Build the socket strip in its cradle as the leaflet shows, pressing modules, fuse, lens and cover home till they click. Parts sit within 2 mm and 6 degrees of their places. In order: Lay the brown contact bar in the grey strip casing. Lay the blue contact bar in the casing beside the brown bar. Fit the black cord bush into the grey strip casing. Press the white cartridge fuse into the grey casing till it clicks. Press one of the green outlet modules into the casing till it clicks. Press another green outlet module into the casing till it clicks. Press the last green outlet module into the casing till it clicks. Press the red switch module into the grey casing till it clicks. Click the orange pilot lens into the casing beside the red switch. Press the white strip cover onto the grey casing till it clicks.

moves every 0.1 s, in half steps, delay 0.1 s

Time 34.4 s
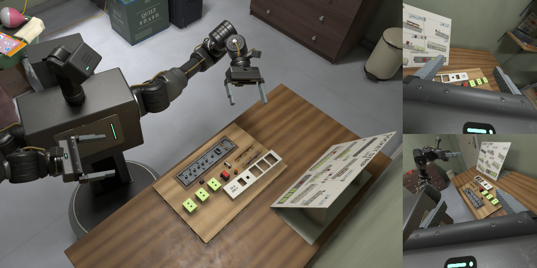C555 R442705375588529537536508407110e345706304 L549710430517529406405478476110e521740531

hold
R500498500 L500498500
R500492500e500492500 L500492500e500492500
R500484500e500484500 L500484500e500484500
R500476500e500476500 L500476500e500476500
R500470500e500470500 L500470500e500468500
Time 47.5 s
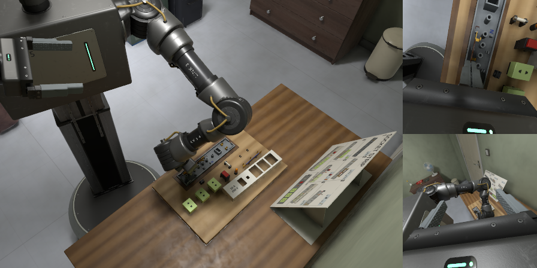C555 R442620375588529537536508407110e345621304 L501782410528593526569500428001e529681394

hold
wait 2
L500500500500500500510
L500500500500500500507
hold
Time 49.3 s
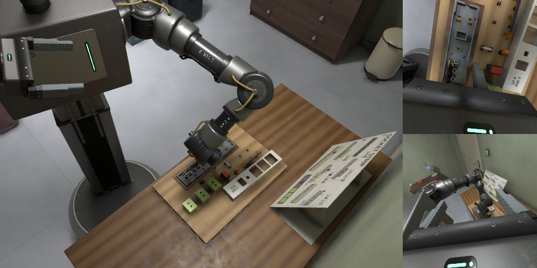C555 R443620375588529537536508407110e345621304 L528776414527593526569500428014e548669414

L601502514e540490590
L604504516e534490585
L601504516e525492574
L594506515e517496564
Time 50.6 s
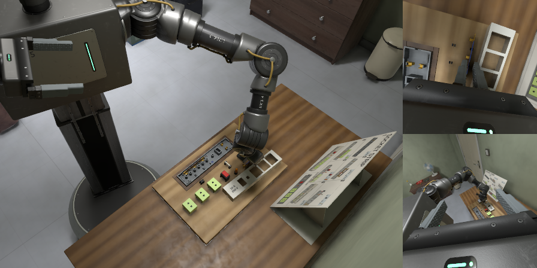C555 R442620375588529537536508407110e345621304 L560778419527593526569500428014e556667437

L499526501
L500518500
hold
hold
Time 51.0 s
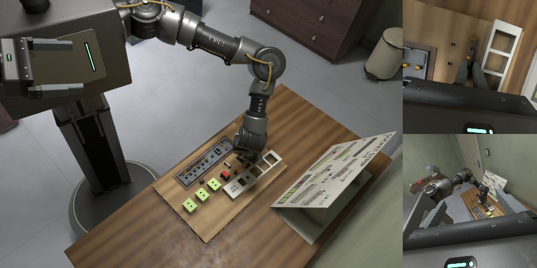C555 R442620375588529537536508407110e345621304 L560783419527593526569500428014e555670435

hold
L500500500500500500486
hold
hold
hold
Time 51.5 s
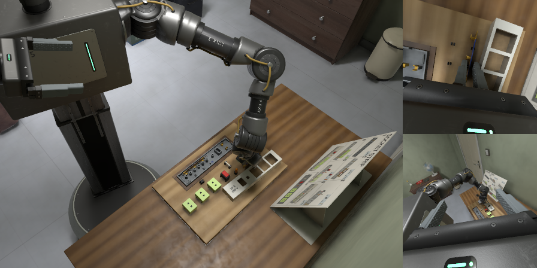C555 R442620375588529537536508407110e345621304 L560783419527593526569500428001e555670435

hold
hold
L500490500
L500472500
L487460496
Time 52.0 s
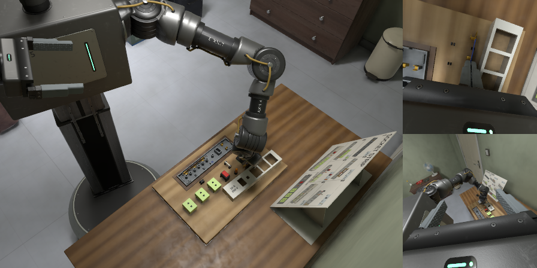C555 R442620375588529537536508407110e345621304 L560782419527593526569500428001e556669436

L466462490
L438474482
L412486474
L397494471e478516432
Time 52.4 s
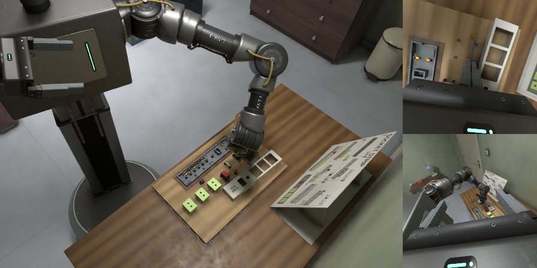C555 R442620375588529537536508407110e345621304 L552775416527593525569500428001e555668433

L388498469
L389498467e462520408
L388500469e453518400
L391500468e442510391
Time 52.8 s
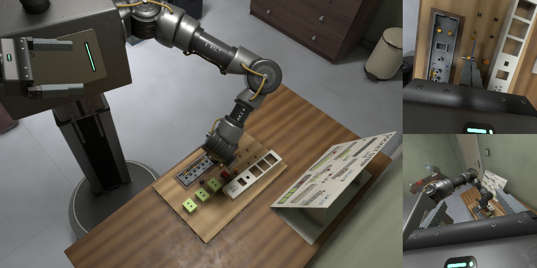C555 R442620375588529537536508407110e345621304 L530775410527593526569500427001e548672415

L392502470e436512396
L408504473e436510410
L430506479e444506428
L457506488e462500452
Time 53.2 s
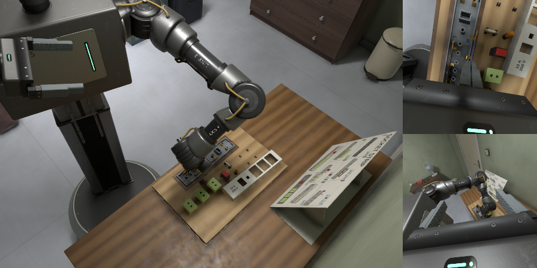C555 R442620375588529537536508407110e345621304 L511776405528593526569500427001e535674397

L480504495e482500478
Le495498493
hold
hold
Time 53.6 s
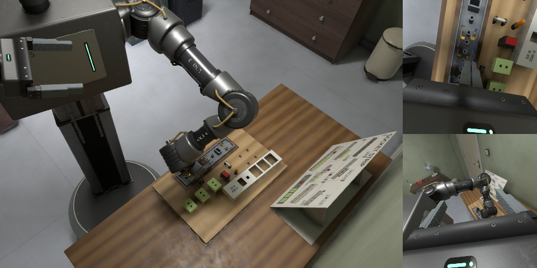C555 R442620375588529537536508407110e345621304 L507776404527593526569500428001e533673394

L500500500
L500504500499500499500
L501508501497500497500
L501512501499500499500
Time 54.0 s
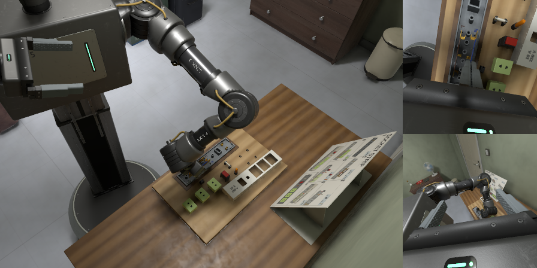C555 R442620375588529537536508407110e345621304 L507777404528593525569499428001e533674394

L501512499501500501500
L500512500
L500510500
L500510500
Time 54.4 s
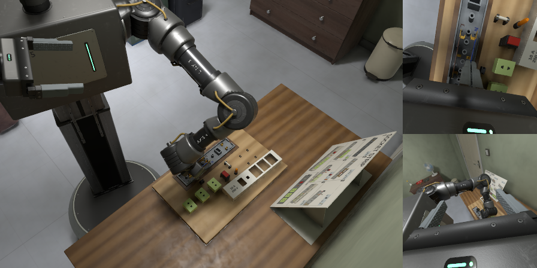C555 R442620375588529537536508407110e345621304 L507779404527593526569500428001e532676394

L500510500
L500512500
L500512500
L500510500
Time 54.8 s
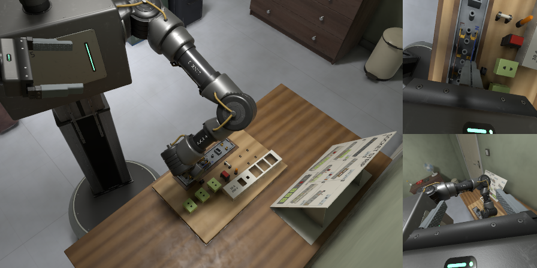C555 R442620375588529537536508407110e345621304 L507781404528593526569500428001e532677395

hold
hold
L500500500
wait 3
L500500500500500500510
L500500500500500500507
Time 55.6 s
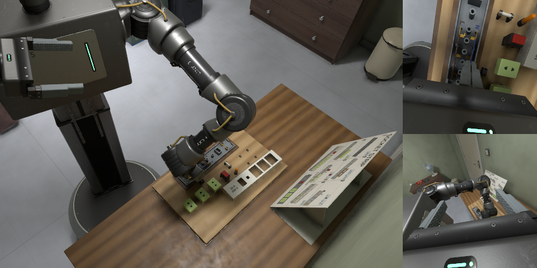C555 R442620375588529537536508407110e345621304 L507782403528593526569500428001e532678395

hold
hold
hold
L499488501
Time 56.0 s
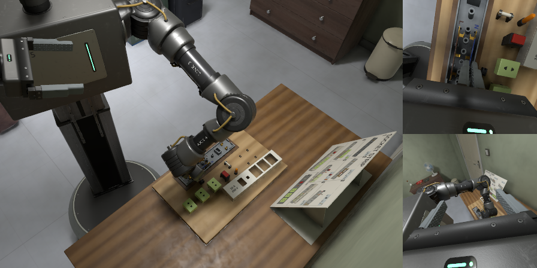C555 R442620375588529537536508407110e345621304 L507782403528593526569500428005e532678395

L501474499
L511470485500506500500
L521480471500512500513
L526496462500516500500
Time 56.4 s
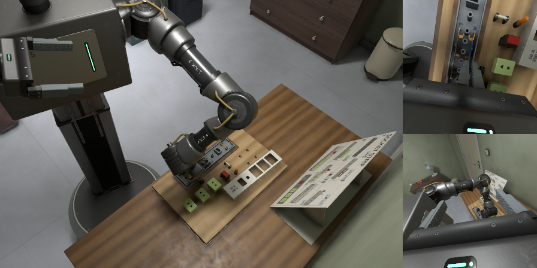C555 R442620375588529537536508407110e345621304 L508778402528593525567500426005e533674394

L525508463500514500500
L517510475500510500500
L508506488
hold
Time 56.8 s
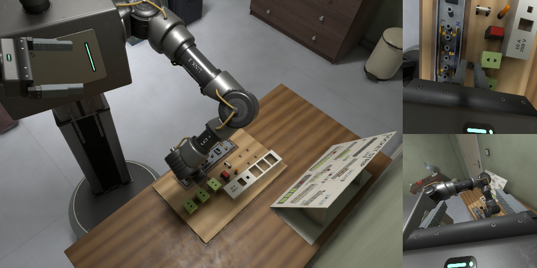C555 R442620375588529537536508407110e345621304 L512779396530593523561500421018e533673394

hold
hold
hold
hold
L499514501
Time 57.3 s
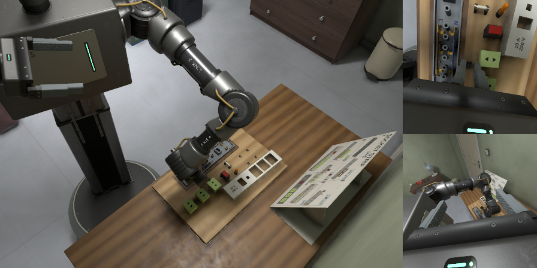C555 R442620375588529537536508407110e345621304 L512779395530593522561500420018e533673394

L499526501
L499528501
L500520500500500500482
hold
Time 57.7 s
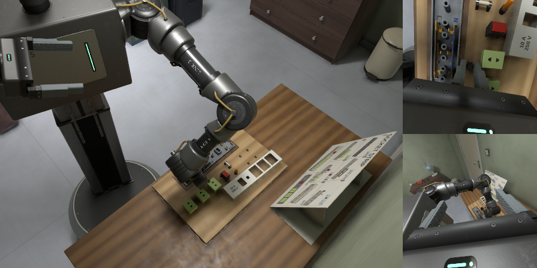C555 R442620375588529537536508407110e345621304 L512783396530593523561500421018e532677394

L500504500
hold
L500498500
L500484503500502500500
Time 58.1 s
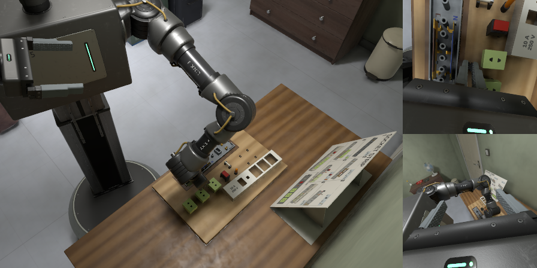C555 R442620375588529537536508407110e345621304 L512784396530593523561500421010e531677394

L508470510500506500500
L521470533500522500500e528472517
L537480558500538500500e538478535
L546488571501556501500e550496564
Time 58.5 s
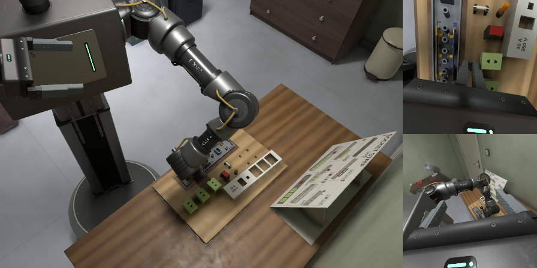C555 R442620375588529537536508407110e345621304 L515779400532593519553500415010e536673397

L549494574501566501500e560508592
L547496570500570500500e564518620
L543496563497568500500e565512646
L535498554499560499500e558502644
